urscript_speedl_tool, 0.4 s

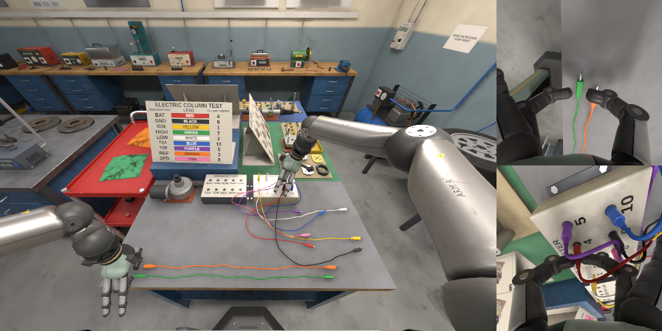R 165 602 535, -26 97 3, -26 -4 -96, 6, tips 0 -14 129, 23 104 128, 0 9 131, -23 103 129. L -388 661 148, 2 100 -10, -1 10 100, 18, tips 0 19 129, 23 -102 129, 0 -17 131, -23 -103 129. Base. Head 0 44. Camera 687, 0 70 72, 100 0 0

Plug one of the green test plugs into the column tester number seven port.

speedl(in_tool([-0.003, -0.002, -0.008, 0.00, 0.00, 0.00]), a=5) # right
rq_move(255) # right
set_thumb([0.000, 0.000, 0.000]) # right
set_index([0.000, 0.000, 0.000]) # right
set_middle([0.000, 0.000, 0.000]) # right
set_ring([0.000, 0.000, 0.000]) # right
speedl(in_tool([0.000, 0.000, 0.000, 0.00, 0.00, 0.00]), a=5) # left
rq_move(219) # left
set_thumb([0.000, 0.000, 0.000]) # left
set_index([0.000, 0.000, 0.000]) # left
set_middle([0.000, 0.000, 0.000]) # left
set_ring([0.000, 0.000, 0.000]) # left
set_base([0.000, 0.000, 0.000])
set_head([0.00, 0.00])
